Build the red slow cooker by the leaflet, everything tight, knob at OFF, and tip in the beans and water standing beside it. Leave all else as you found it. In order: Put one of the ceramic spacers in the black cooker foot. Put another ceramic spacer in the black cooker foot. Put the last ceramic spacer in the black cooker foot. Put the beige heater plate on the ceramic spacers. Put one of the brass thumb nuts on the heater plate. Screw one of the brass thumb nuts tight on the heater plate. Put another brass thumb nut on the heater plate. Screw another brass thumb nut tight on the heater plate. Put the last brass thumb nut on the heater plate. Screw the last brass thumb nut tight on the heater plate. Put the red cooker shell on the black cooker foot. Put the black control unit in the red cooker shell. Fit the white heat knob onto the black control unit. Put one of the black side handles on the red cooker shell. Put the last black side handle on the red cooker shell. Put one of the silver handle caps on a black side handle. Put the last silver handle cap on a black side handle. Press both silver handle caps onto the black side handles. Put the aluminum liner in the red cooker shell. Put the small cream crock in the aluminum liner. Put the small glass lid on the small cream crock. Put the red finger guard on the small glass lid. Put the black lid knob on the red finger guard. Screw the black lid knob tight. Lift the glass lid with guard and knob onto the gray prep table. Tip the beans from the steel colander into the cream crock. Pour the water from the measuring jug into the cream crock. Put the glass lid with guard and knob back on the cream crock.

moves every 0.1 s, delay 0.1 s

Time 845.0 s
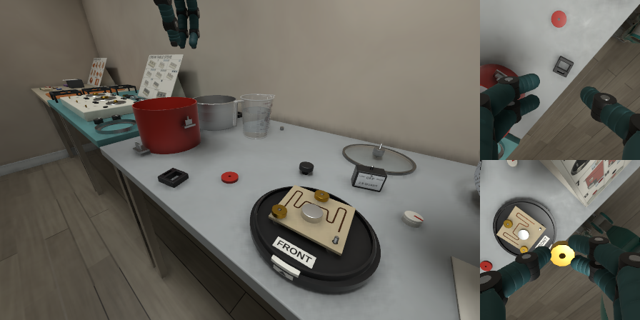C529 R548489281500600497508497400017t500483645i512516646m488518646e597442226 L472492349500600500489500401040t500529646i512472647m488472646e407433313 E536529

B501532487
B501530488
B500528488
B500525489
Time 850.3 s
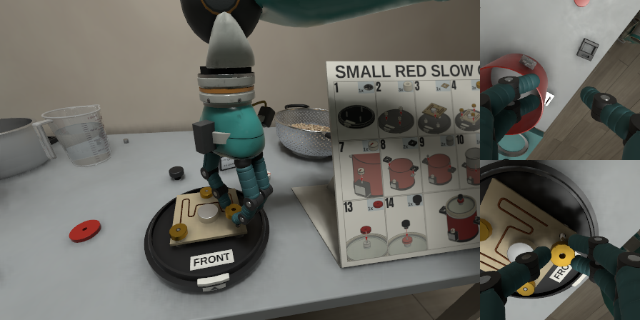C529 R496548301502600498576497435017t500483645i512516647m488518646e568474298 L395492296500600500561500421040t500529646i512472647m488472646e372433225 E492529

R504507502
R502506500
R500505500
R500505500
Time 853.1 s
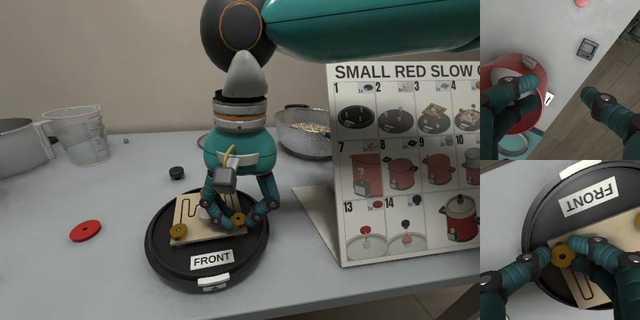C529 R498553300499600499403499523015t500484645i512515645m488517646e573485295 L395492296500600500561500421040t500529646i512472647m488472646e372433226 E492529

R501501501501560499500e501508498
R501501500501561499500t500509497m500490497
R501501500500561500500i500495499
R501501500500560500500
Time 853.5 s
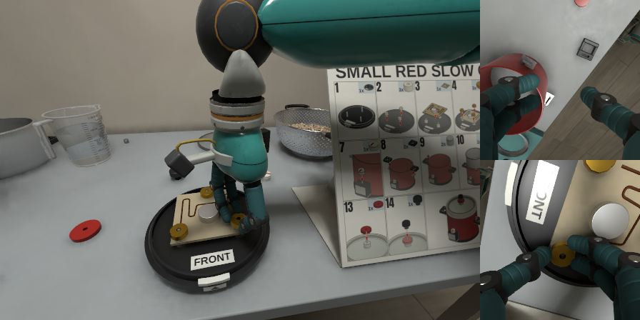C529 R497553300499600500455500589016t500483645i512515646m488518646e573489294 L395492296500600500561500421040t500529646i512472647m488472646e373433225 E492529

R501501500500560499500
R501501500500560499500t500508497m500490497e499510496
R502502500500560500500t500507497i500495498m500492497
R502502500500560500500t500506498i500496499
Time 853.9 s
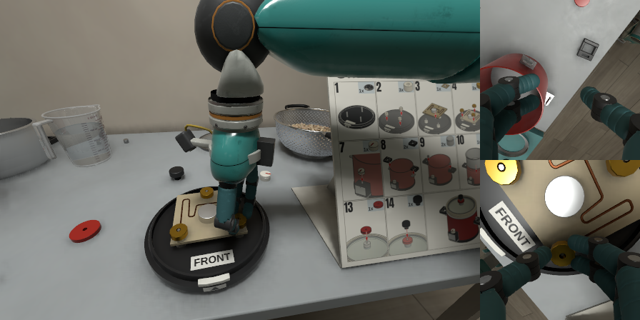C529 R497553300499600500549500587016t500483645i512515646m488518646e572495292 L395492296500600500561500421040t500529646i512472647m488472646e373433225 E492529

R501502499499560499500m500492498
R501501499499556499500t500506498i500498499m500494498e498512496
R501501498500537499500t500502500i500499500m500498500
R501502498500517500500t500499500i500501500m500501500
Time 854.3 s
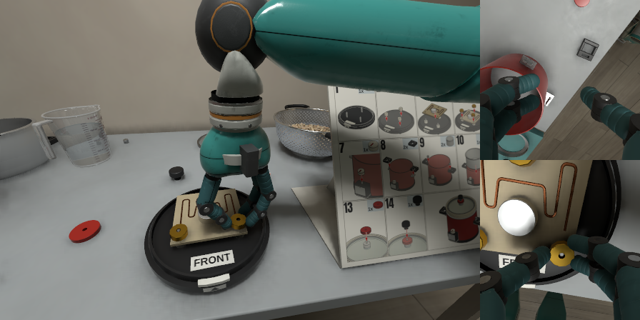C529 R497553301500600500595500530017t500482646i512515646m488517646e571500290 L395492296500600500561500421040t500529646i512472647m488472646e373433225 E492529

Rt500498500i500502500m500502500
Rt500497500i500503500m500503500
R500500499t500496500i500504500m500505500
Rt500495499i500506500m500504500
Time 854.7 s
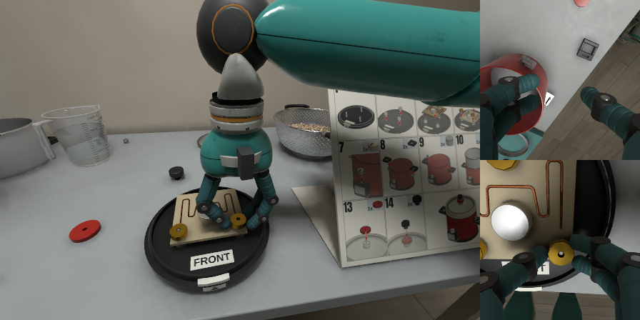C529 R497553300499600500597501526024t500479646i512519646m488521646e572501290 L395492296500600500561500421040t500529646i512472647m488472646e372433225 E492529

Rt500497499
Rt500498500
R500499500500485500500
R499498500500461500500
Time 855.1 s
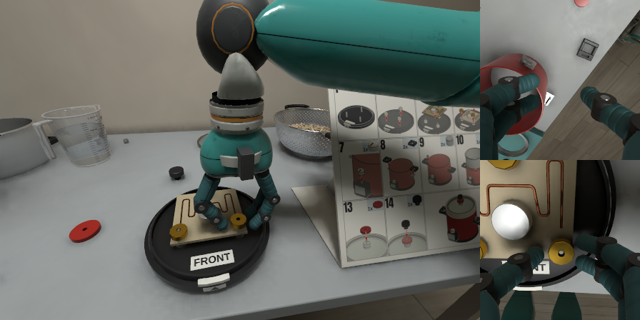C529 R497553300499600500596501528031t500475645i512523646m488523646e572500290 L395492296500600500561500421040t500529646i512472647m488472646e372433225 E492529

R499497500500445500500
R500498499500441500500
R501500499500440500500e502484506
R501500500500440500500
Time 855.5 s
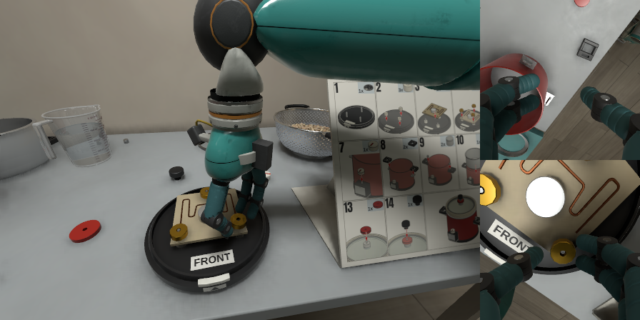C529 R497552300500600500537500593031t500475646i512524646m488523646e572494293 L395492296500600500561500421040t500529646i512472647m488472646e372433225 E492529

R501500500499441500500
R502500500499440500500
R502500501500440501500
R501500501500440501500
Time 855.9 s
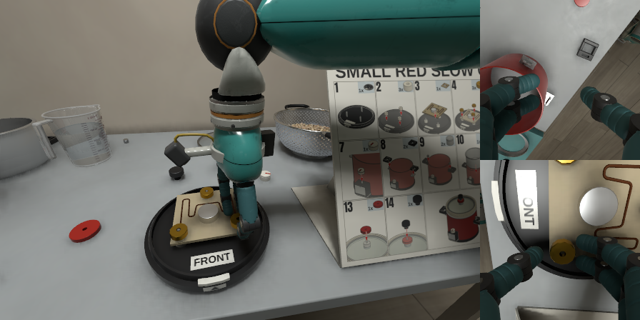C529 R497552300500600500463500593031t500475646i512524646m488523646e572490294 L395492296500600500561500421040t500529646i512472647m488472646e372433225 E492529

R500500501500440500500e499487503
R500499501500441500500
R501499501500455500500
R501501500499479500500
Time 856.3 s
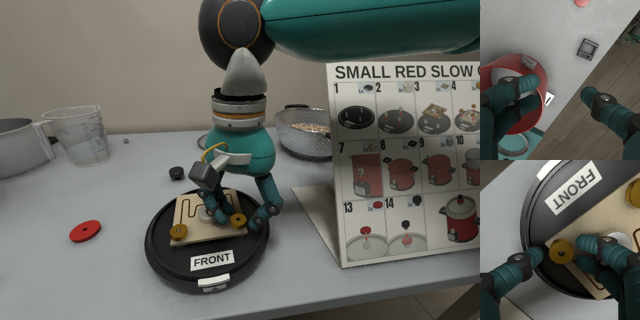C529 R497552300499600500405499532031t500475646i512524646m488523646e573486295 L395492296500600500561500421040t500529646i512472647m488472646e373433225 E492529

hold
R500500500500500500500
hold
R500500501500485500500
R501500501500461500500
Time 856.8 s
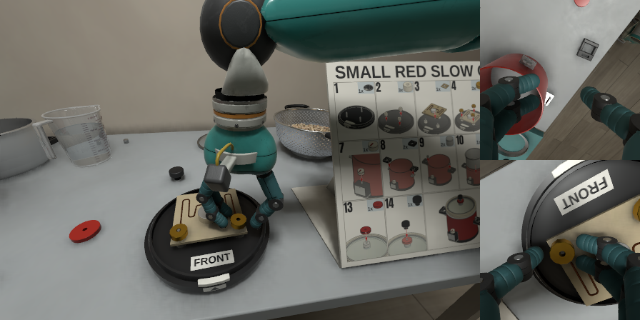C529 R498552300499600500402499520031t500475646i512524646m488523646e573485295 L395492296500600500561500421040t500529646i512472647m488472646e372433225 E492529

R501500501500445500500
R500500501500440500500
R499500501500440500500e497489503
R499500501500440500500
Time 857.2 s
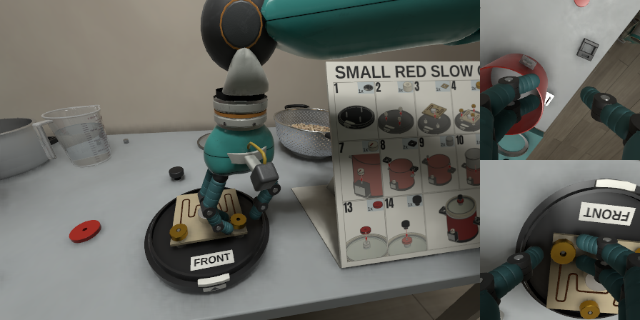C529 R498552301500600500411499454031t500475646i512524646m488523646e572483296 L395492296500600500561500421040t500529646i512472647m488472646e372433225 E492529

R498499502500440500500
R499499501500441500500
R498500500500440500500
R498500500500440500500
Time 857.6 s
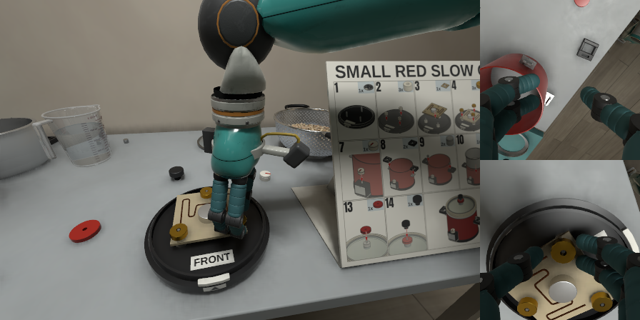C529 R497552301500600500478500402031t500475646i512524646m488523646e571479297 L395492296500600500561500421040t500529646i512472647m488472646e372433225 E492529

R498501500500439500500e497492501
R499503499500440500500t500501500
R499503499500440500500t500505500i500496500m500496500
R500502498499440500500t500505500
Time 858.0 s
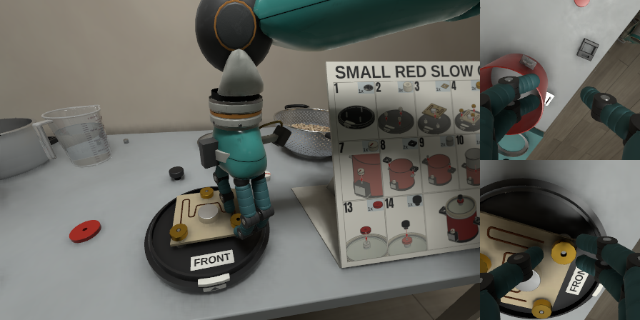C529 R497553301500600500570500429031t500475646i512523646m488523646e570476297 L395492296500600500561500421040t500529646i512472647m488472646e373433225 E492529

R499500499500456500500t500505500m500496500
R499499500500479500500t500504500i500496500m500496500
Rt500501499i500500501m500500501
Rt500507497i500495498m500495498
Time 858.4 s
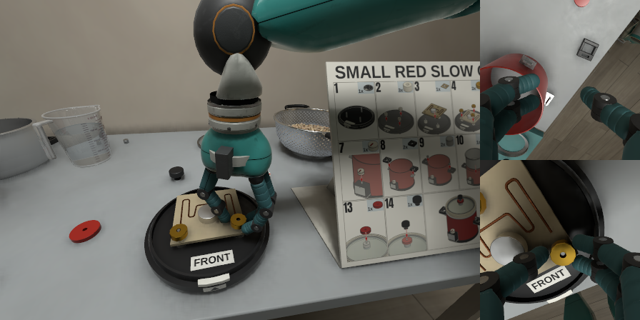C529 R497553301500600500596500473020t500481646i512519646m488519646e569475297 L395492296500600500561500421040t500529646i512472647m488472646e373433225 E492529

Rt500516493i500488495m500488495
R501500501500515501500t500522490i500483493m500483493
R501500501500539500500t500522489i500482493m500483493e502501500
R502499501500554500500
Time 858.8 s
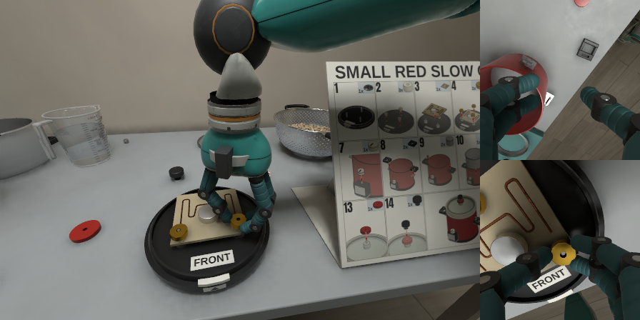C529 R497553301499600500591501458015t500485644i512517645m488516645e570476297 L395492296500600500561500421040t500529646i512472647m488472646e373433225 E492529

R502499500500559500500i500483494
R502499500500560500500t500521490i500484494m500484494
R502499500500560499500t500520490
R502499500500559499500e502504499
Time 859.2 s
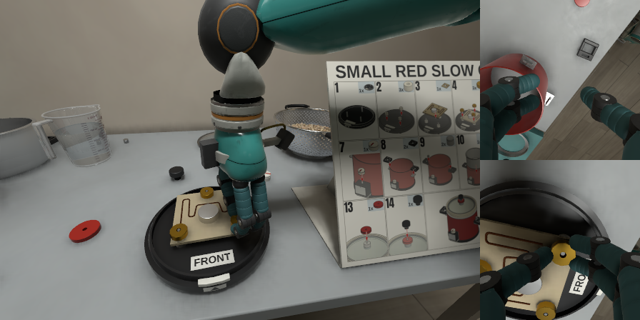C529 R497553301499600500537500407015t500485644i512517645m488516645e571478297 L395492296500600500561500421040t500529646i512472647m488472646e372433225 E492529

R502500499500560500500t500519491i500485495m500485495
R502500499500560500500i500486495m500486495
R502500499500559500500t500518492
R501500498500560500500i500486495m500486495e502505499
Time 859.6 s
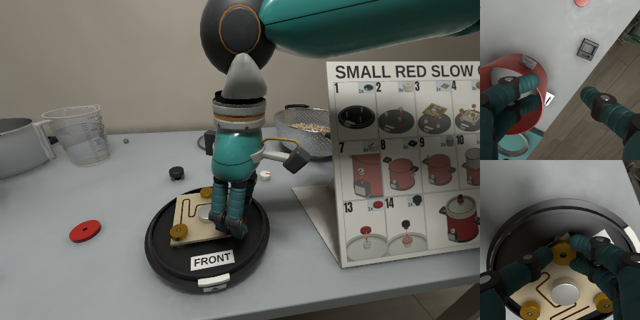C529 R498553301499600500453500412015t500485644i512517646m488516646e572481296 L395492296500600500561500421040t500529646i512472647m488472646e373433225 E492529

R501500498500559500500t500517493i500487495m500487495
R501500498500559500500t500516493
R500500498500560500500m500488495
R500500498500560499500t500515494i500488496m500488496
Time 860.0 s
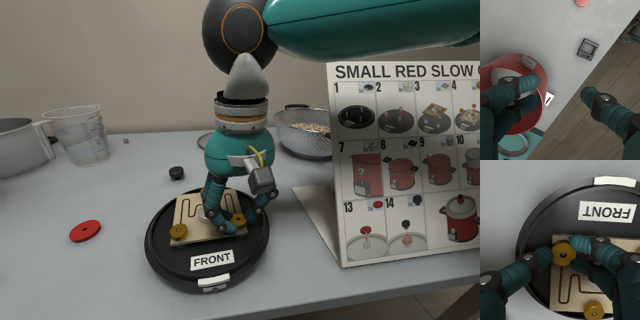C529 R498553301499600500400499490015t500485644i512517646m488516646e573485295 L395492296500600500561500421040t500529646i512472647m488472646e372433225 E492529

R500500498500560500500i500489496m500489496
R500500498500560500500t500514494e500508498
R499500499500559500500m500490496
R499500499500560500500t500513495i500490497
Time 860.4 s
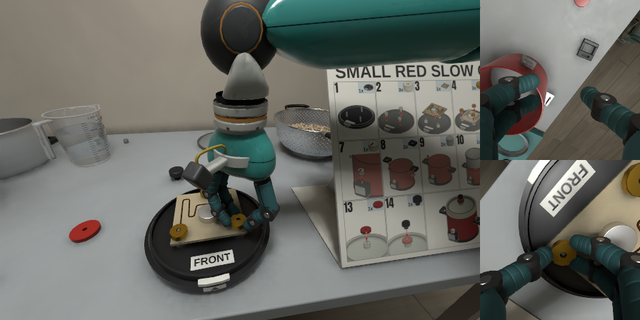C529 R498553300499600500422499562015t500485644i512518646m488517646e573488294 L395492296500600500561500421040t500529646i512472647m488472646e372433225 E492529

R499500499500560500500t500512495m500491497
R499500500500559500500e499510497
R499500500500559500500
R499501500500560500500t500511495i500490497
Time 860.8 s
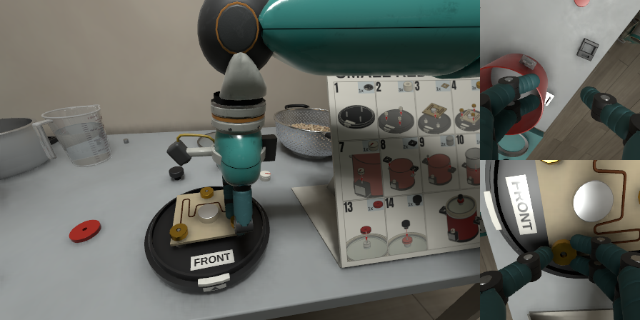C529 R497553300499600500508500600016t500485644i512518646m488517646e573494293 L395492296500600500561500421040t500529646i512472647m488472646e372433225 E492529

R500501500500560499500m500491497
R500501501500560499500i500491497e498512496
R500501501500559500500m500492497
R501500500500545500500t500505498i500496499m500496499
